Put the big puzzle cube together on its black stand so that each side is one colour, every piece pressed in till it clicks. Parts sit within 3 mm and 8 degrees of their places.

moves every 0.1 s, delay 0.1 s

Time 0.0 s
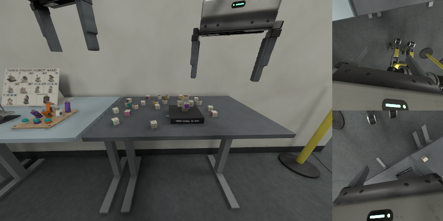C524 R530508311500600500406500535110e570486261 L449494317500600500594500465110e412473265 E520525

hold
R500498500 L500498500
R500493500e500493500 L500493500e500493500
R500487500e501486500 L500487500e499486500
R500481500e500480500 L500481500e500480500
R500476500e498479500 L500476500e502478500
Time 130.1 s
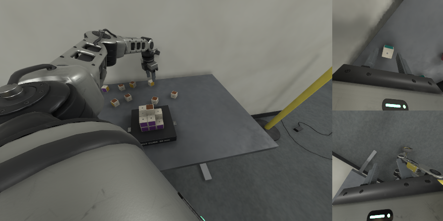C546 R610560223500600500457500410050e603517152 L474600416501599512565509425050e449528344 E546547

L500508500500500500470
L500502500
hold
hold
L500498500
L500486498500498500500
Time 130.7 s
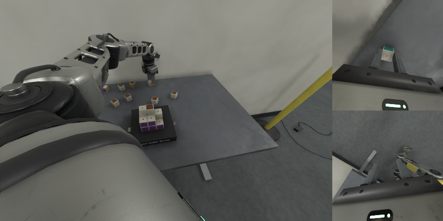C546 R610560223500600500457500410050e603517152 L474603416501599512566509425030e450531344 E546547

L501472494500495499500
L504460482500490499500e473476493
L506455470499485499500e465475488
L508460459499483498500
L510468452499482498500
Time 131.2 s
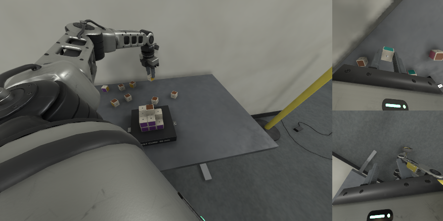C546 R610560223500600500457500410050e603517152 L475590411500599513574508433030e439522341 E546547

L511475448498480498500
L511480445498480498500
L511485443498480498500
L512488442498479499500
L512492442498479499500
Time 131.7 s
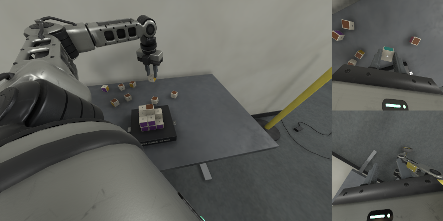C546 R610559223500600500457500410050e603517152 L482574381500599512594504466030e422522333 E546547

L512495442498479498500
L512498441498479498500
L512500442498479499500
L511501449499482499500
L509502459499485499500
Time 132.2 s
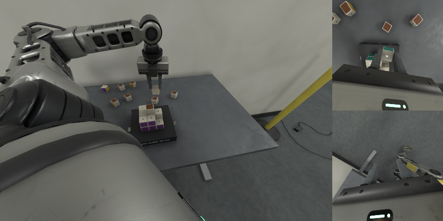C546 R610559223500600500457500410050e603517152 L488571350499599510600501505030e418524330 E546547

L505506476
L502510491499497500500
L500509498
hold
hold
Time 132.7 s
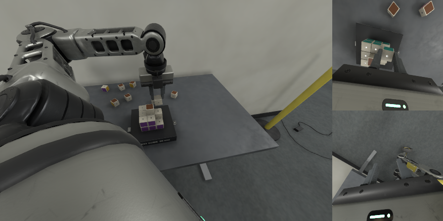C546 R610559223500600500457500410050e603517152 L490574338498600509598500519030e419524331 E546547

hold
L499512499498500504500e506495503
L498522498497500507500
L499520498498500505500
L498514497
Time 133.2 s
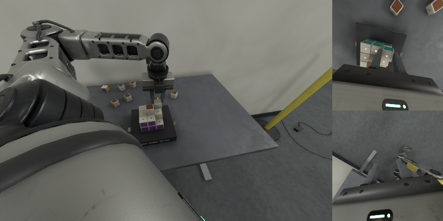C546 R610559223500600500457500410050e603517152 L490580338492599506598507519030e422522333 E546547

L499507498
L500504499500500500515
L500502499500500500507
hold
hold
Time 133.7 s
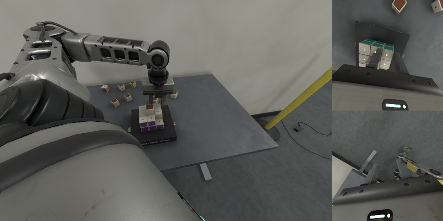C546 R610559223500600500457500410050e603517152 L489583337491599506598508519037e422523333 E546547

hold
L501497501497500495500
L504494501494500491500
L512496501495500493500
L519500500
L515506500
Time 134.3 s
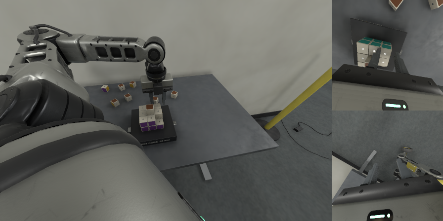C546 R610559223500600500457500410050e603517152 L492582337500600500598500518037e420524332 E546547

L505509500
L500507500
hold
hold
hold
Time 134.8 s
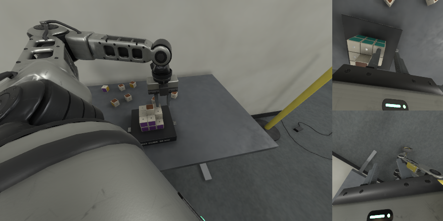C546 R610559223500600500457500410050e603517153 L496583337499600500598500518038e424522334 E546547

L499497500
L497490502
L484487510500501499500
L468490519500502499513
L456496528501503500500
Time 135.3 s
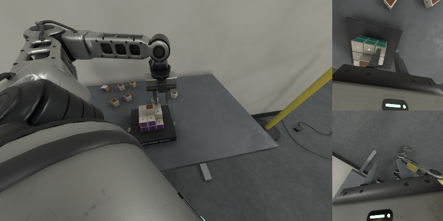C546 R610559223500600500457500410050e603517152 L493580339500600500598500518037e421523332 E546547

L449499533501504501500
L446500534500505501500e472521471
L445501534500504501500e479520475
L446501535501504501500e483516478
L445500535501505501500e488510483
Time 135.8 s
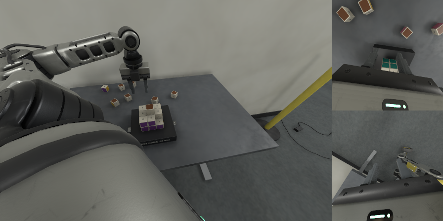C546 R610559223500600500457500410050e603517152 L466579356500600500599500511050e405534318 E546547

L445500535501505501500e492506488
L445501535501504501500e495504492
L446503535501504501500e498503496
L446505535501504501500
L446507535502505502500
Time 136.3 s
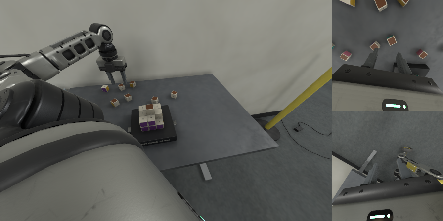C546 R610559223500600500457500410050e603517152 L436579374500600501600500502050e401537312 E546547

L447510535502505502500
L448514534501504501500
L451519533501504501500
L461524527501504501500
L472526519
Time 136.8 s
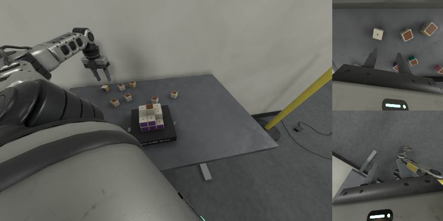C546 R610559223500600500457500410050e603517152 L408586392500600502600500494050e406532319 E546547

L485522511502501502500
L495515506
L500508502
hold
L501500501
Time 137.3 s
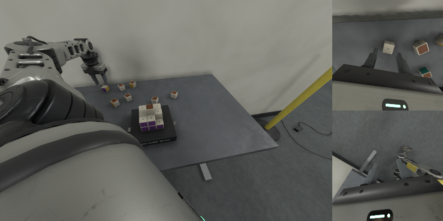C546 R610559223500600500457500410050e603517152 L400596397498600503600502492050e412529325 E546547

hold
L500502501
L500511500
L500519500499501499500
L500516500
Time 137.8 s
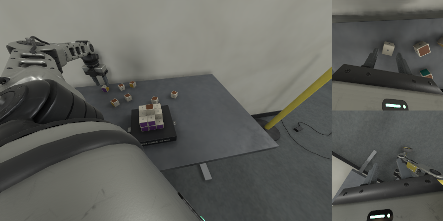C546 R610559223500600500457500410050e603517152 L400600397498600503600502492050e412529325 E546547

L500508500500500500470
hold
hold
hold
L501498500
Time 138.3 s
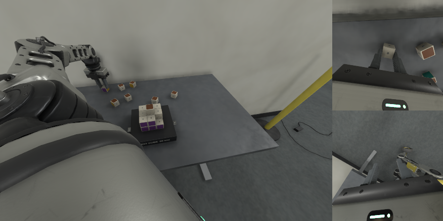C546 R610559223500600500457500410050e603517152 L400603397499600503600502491030e414529327 E546547

L502486499
L505472496
L515461487500498499500
L525456479500497500500
L533458472500496500500
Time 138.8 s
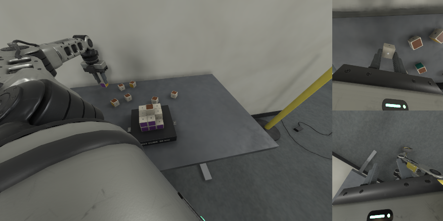C546 R610559223500600500457500410050e603517152 L405590393499600503600501493030e408531321 E546547

L539465467499496500500
L542472463499497500500
L544477462499497499500
L546480461499496499500
L547483460499496499500e494494491
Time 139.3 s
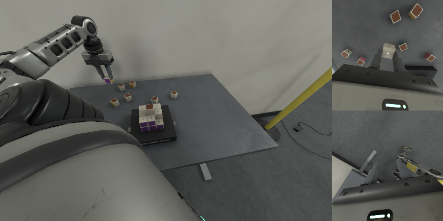C546 R610559223500600500457500410050e603517152 L424574377499600504600501499030e399535309 E546547

L548487459498497499500e495489494
L548490459498497499500e498488499
L549492459499496499500e501490504
L549493458499496499500e505493509
L549495458498496499500e510496516
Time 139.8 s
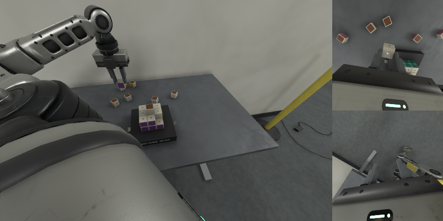C546 R610559223500600500457500410050e603517152 L451566354499600504600501507030e398530307 E546547

L550497459498497499500e515495523
L550500458498497499500
L549500458499496499500
L548500458499496499500
L547501459498497500500
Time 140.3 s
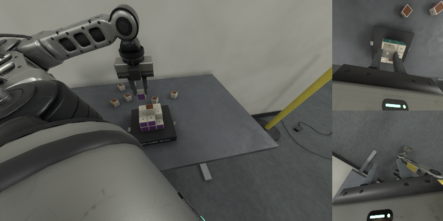C546 R610559223500600500457500410050e603517152 L477565332499600504599500514030e407528320 E546547

L542501463498497500500
L534502470e538488526
L519507482499499499500
L507510493
L501508498
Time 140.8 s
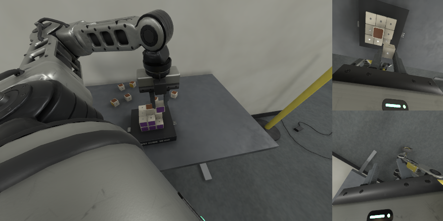C546 R610559223500600500457500410050e603517153 L494567318500600503598500518030e425522335 E546547

L500503499
hold
hold
L499511501
L498522501
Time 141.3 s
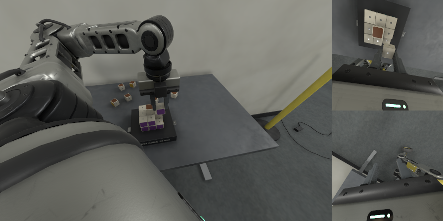C546 R610559223500600500457500410050e603517152 L494568318500600503598499518030e425523335 E546547

L498527502
L498527502
L498522501
L497514501
L498507501
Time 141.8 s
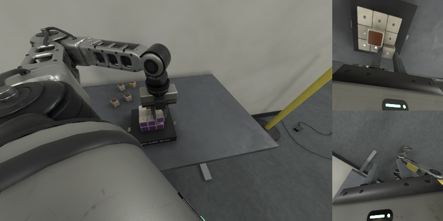C546 R610559223500600500457500410050e603517152 L493582319500600503598500518030e423526334 E546547

L499503501500499500515
L500501500500499500508
hold
hold
hold
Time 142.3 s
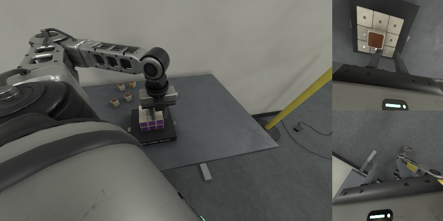C546 R610559223500600500457500410050e603517152 L493583319500600503598500519038e422526333 E546547

L501497500498500500500
L504495501497500500500
L512496504
L518500506
L514506504
